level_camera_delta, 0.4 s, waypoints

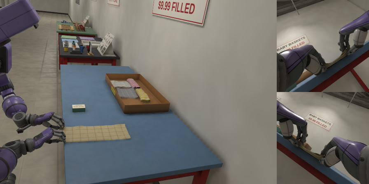R -310 681 941, 69 52 50, 42 -85 31, 0, tips 15 40 123, 21 55 125, 4 56 125, -12 50 122. L -345 680 1043, 85 52 1, -52 85 -1, 0, tips 15 -40 123, 20 -54 125, 4 -55 125, -12 -51 121. Base. Camera 694, 5 37 93, 99 -12 0

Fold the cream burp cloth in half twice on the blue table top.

R502496501500500501499t501513495i499490496m500495498r500499500 L501496501500500501500t501488495i500508497m500503498r500500500 B500500500
